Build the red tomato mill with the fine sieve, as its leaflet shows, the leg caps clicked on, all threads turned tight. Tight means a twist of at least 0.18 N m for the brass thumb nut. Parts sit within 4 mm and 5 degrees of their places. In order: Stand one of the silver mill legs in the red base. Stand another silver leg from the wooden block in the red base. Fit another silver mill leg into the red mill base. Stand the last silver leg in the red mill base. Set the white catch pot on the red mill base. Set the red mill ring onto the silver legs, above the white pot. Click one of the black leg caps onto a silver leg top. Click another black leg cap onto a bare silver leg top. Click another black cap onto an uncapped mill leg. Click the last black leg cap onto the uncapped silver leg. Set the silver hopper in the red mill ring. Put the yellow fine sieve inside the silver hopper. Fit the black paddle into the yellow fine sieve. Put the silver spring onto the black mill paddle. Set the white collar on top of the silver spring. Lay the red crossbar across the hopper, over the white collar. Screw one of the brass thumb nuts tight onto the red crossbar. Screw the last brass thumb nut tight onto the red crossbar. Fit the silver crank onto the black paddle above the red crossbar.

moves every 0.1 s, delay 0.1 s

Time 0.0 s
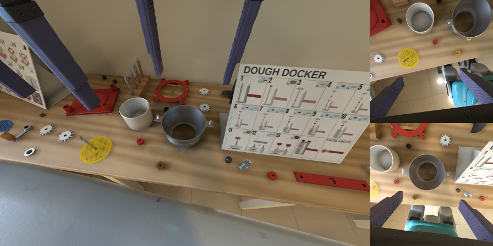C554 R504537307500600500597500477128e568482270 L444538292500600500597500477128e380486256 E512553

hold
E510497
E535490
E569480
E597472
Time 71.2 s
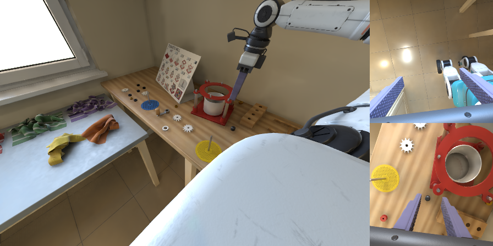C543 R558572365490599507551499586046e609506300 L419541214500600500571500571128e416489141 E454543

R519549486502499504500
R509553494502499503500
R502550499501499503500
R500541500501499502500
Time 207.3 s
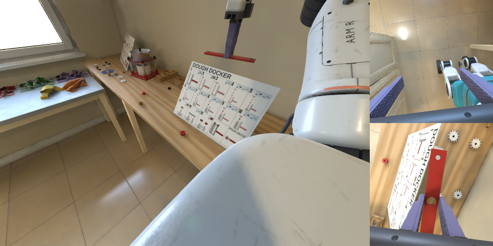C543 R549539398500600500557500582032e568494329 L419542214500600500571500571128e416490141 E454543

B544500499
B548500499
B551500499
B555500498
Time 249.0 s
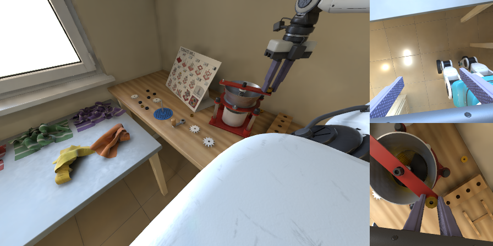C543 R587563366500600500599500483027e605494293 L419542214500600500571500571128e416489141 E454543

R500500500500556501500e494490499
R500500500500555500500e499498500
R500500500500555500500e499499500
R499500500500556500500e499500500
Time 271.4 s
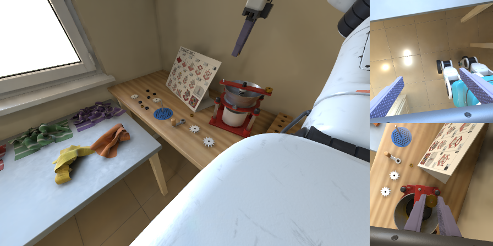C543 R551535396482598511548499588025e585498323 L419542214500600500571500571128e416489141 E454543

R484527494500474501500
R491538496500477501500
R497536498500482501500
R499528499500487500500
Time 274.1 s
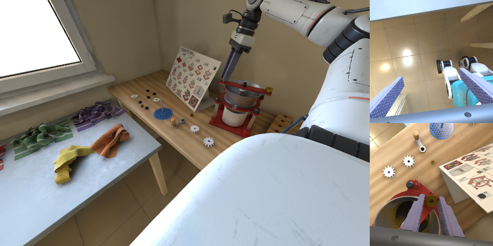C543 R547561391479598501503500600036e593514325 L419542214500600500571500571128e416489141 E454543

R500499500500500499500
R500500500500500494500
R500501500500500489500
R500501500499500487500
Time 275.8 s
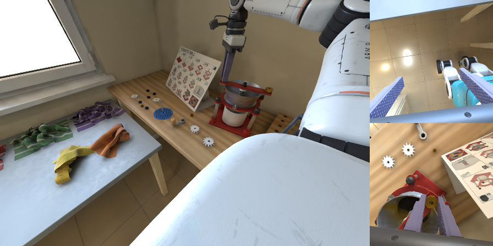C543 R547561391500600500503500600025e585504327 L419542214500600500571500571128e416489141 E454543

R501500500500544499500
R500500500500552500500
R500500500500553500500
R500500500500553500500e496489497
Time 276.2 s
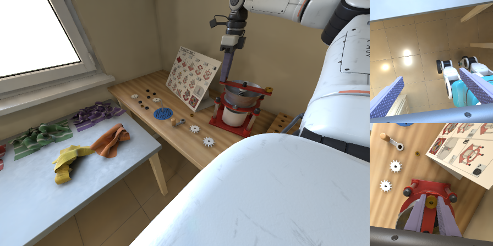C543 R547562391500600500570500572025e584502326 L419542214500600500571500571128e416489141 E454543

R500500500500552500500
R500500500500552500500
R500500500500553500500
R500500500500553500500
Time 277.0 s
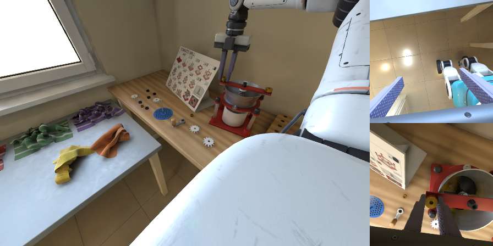C543 R547562391500600500569500428025e579493323 L419542214500600500571500571128e416489141 E454543

R500500500500552500500e490488496
R500500500500552500500
R500500500500553500500e495495499
R500500500500553500500e500501501
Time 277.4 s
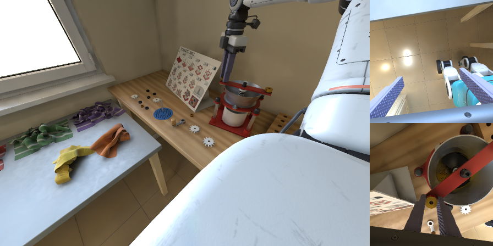C543 R547562391500600500496500400025e576489322 L419542214500600500571500571128e416489141 E454543

R500500500500549500500e500501501
R500500500500530500500
R500500500500510500500
hold
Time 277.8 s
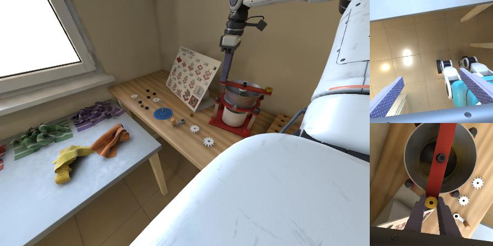C543 R547562391500600500451500413025e576489322 L419542214500600500571500571128e416489141 E454543

hold
R500500500500500500510
hold
hold
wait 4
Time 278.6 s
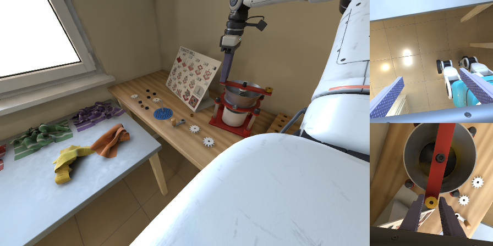C543 R547562391500600500451500413035e576489322 L419542214500600500571500571128e416489141 E454543

hold
R500500500500487500500
R499500500500465500500
R499500500500451500500
R500500500500446500500
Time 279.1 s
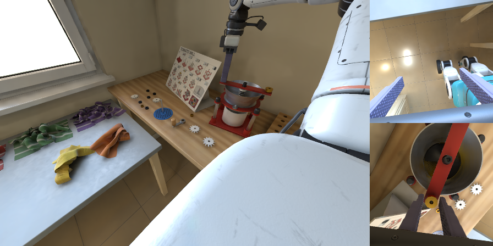C543 R547562391500600500484500401035e579492323 L419542214500600500571500571128e416489141 E454543

R500500500499445500500e506510505
R500500500499446500500
R500500500500446500500
R500501500500445500500
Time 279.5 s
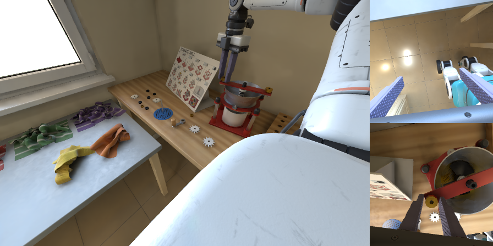C543 R547562391500600500562500421035e582498325 L419542214500600500571500571128e416490141 E454543

R500500500500445500500
R500500500500446500500
R500500500500446500500e502506502
R500500500500445500500
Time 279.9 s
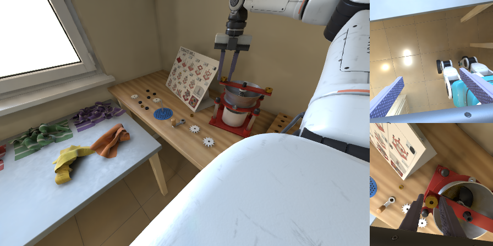C543 R547562391500600500600500493035e584502326 L419542214500600500571500571128e416490140 E454543

R500500500500445500500
R500500500500445500500
R500500500500445500500
R500500500500446500500
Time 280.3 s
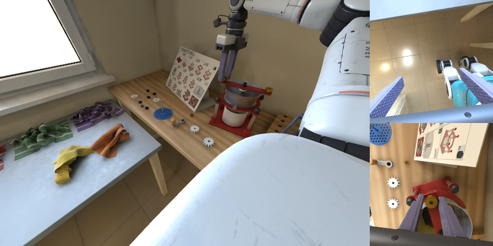C543 R547562391500600500571500570035e585505327 L419542214500600500571500571128e416489141 E454543

R500500500500446500500
R500501500500445500500
R500500500500445500500
R500500500500446500500
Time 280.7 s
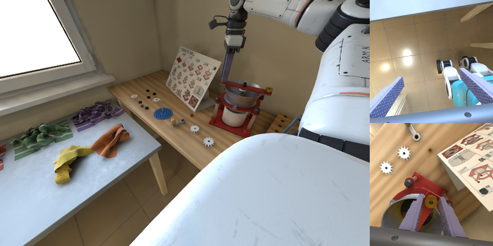C543 R547562391500600500495500600035e585508328 L419542214500600500571500571128e416489141 E454543

R500500500501458500487
R500500500500480500500
R500500500500495500500
hold
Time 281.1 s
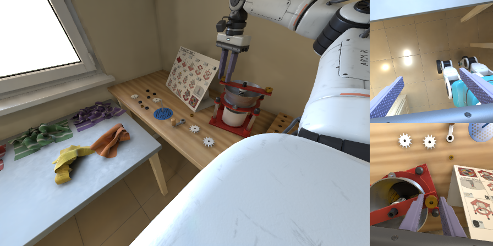C543 R547562391500600500449500586027e586509328 L419542214500600500571500571128e416489141 E454543

hold
R500500501500501500493
R500500500500513500504
R500500500500535500500
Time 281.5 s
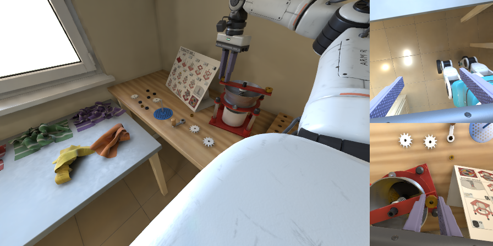C543 R547562391500600500456500590027e586508328 L419542214500600500571500571128e416489141 E454543

R500500500500550500500
R500500500500554500500e498491497
R499500500500554500500
R500500500500554500500
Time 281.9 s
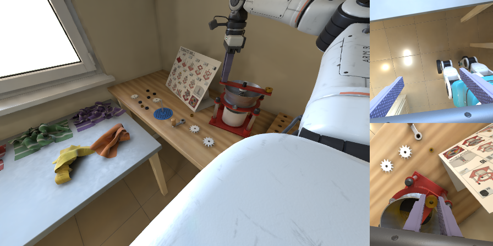C543 R547562391500600500533500594027e585506327 L419542214500600500571500571128e416489141 E454543

R500500500500555500500
R500500500500555500500
R500500500500555500500
R500500501500555500500
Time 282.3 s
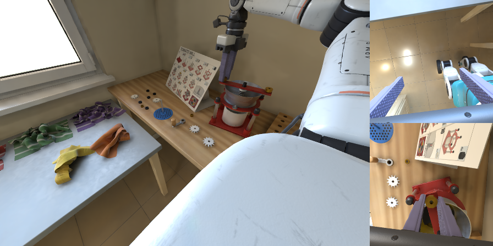C543 R547562391500600500592500538027e585503326 L419542214500600500571500571128e416489141 E454543

R500500500500555500500
R500500500500554500500e495489497
R500500500500554500500
R500500500500555500500
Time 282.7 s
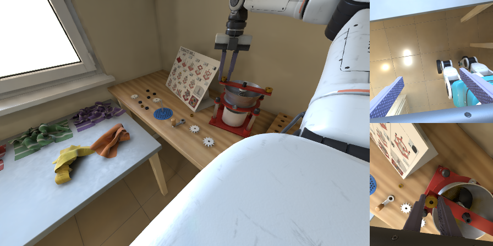C543 R547562391500600500591500457027e583499325 L419542214500600500571500571128e416489141 E454543

R500500500500555500500
R500500500500555500500
R500500500500555500500
R500500500500555500500e490486496
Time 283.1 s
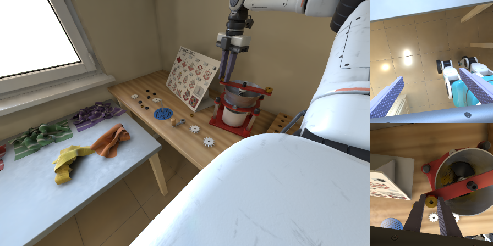C543 R547562391500600500528500404027e581495324 L419542214500600500571500571128e416489141 E454543

R500500500500554500500
R500500500500554500500
R500500500500542500500
R500500500500520500500
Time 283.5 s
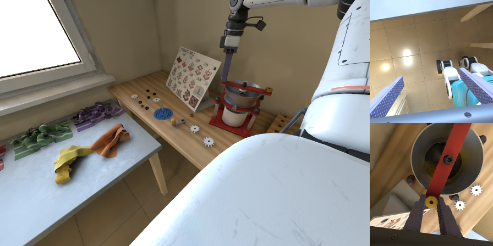C543 R547562391500600500455500411027e577490322 L419542214500600500571500571128e416489141 E454543

hold
hold
R500500500500500500510
R500500500500500500508
hold
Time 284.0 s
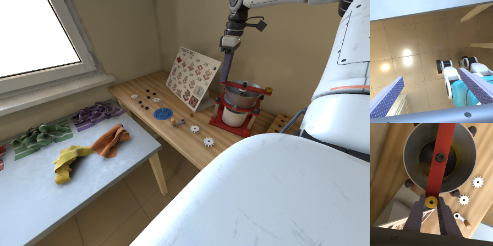C543 R547562391500600500451500413035e577490322 L419542214500600500571500571128e416489141 E454543

hold
R500500500499496500500
R500500500499476500500
R500500500500455500500
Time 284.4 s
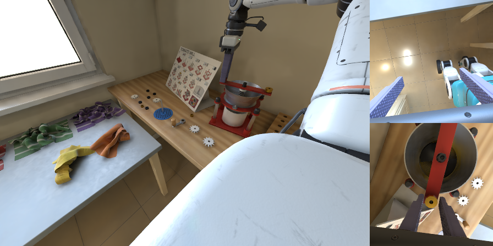C543 R547562391500600499465499406035e577491323 L419542214500600500571500571128e416489141 E454543

R500500500500446500500e508509503
R500500500500445500500
R500500500500444500500
R500500500500444500500
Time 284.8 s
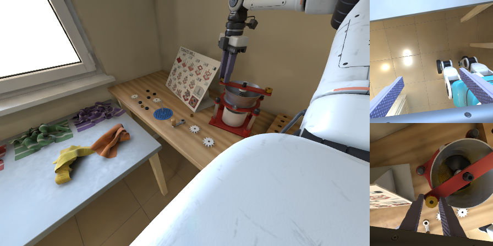C543 R547562391500600500547500412035e581496324 L419542214500600500571500571128e416490141 E454543

R500500500500444500500
R500500500500444500500e503508503
R500500500500444500500
R500500500500444500500
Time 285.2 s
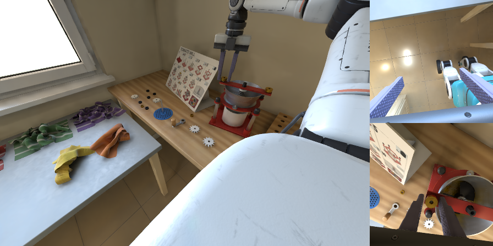C543 R547562391500600500597500478035e583500326 L419542214500600500570500571128e416489141 E454543

R501501500500445500500
R500501500500445500500
R500500500500444500500
R500500500500444499500
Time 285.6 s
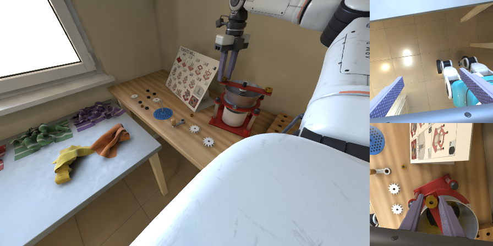C543 R547562391500600500581500559035e585505327 L419542214500600500571500571128e416489141 E454543

R500500500500444499500
R500500500500444500500
R500500501500444500500
R500500500500444500500
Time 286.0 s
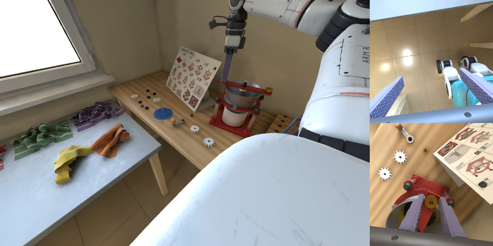C543 R547562391500600500509500600035e585507328 L419542214500600500571500571128e416489141 E454543

R500500500500444500500
R500500500500444500500
R500500500500444500500
R500500500500448500487
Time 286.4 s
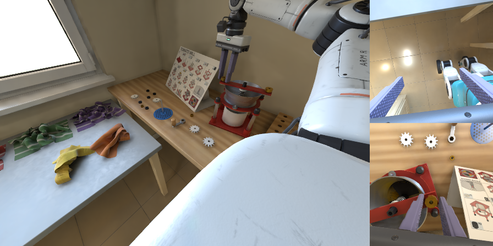C543 R547562391500600500430500572035e586509329 L419542214500600500571500571128e416489141 E454543

R500500500500468500500
hold
R500500500500499500500
hold
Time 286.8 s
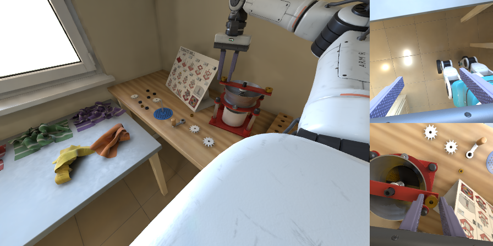C543 R547562391500600500413500549027e586510329 L419542214500600500571500571128e416489141 E454543

hold
R500500500500504500500
R500500500500524500493
R500500500500545500504
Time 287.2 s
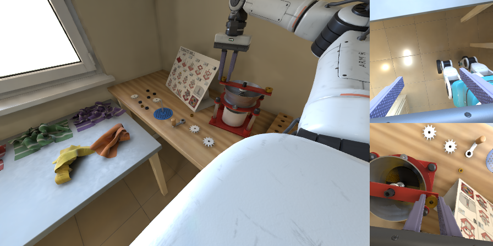C543 R547562391500600500422500562027e586510329 L419542214500600500571500571128e416489141 E454543

R500500500500554500500
R500500500500555500500e498492498
R500500500500556500500
R500500500500556500500
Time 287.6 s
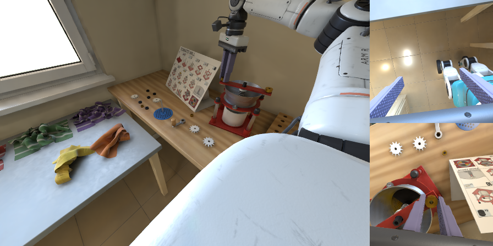C543 R547562391500600500494500600027e586507328 L419542214500600500571500571128e416489141 E454543

R500500500500556500500
R500500500500556500500
R500500500500556500500
R500500500500556500500
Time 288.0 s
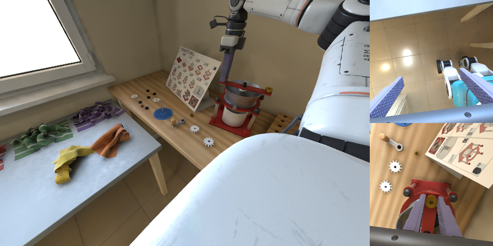C543 R547562391500600500572500570027e585505327 L419542214500600500571500571128e416489141 E454543

R500500500500556500500
R500500500500556500500e495489498
R500500500500556500500
R500500500500556500500
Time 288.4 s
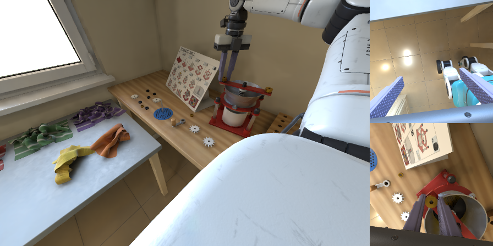C543 R547562391500600500600500492027e584501326 L419542214500600500571500571128e416489141 E454543

R500500500500556500500
R500500501500556500500
R500500500500556500500
R500500500500556499500e492488496
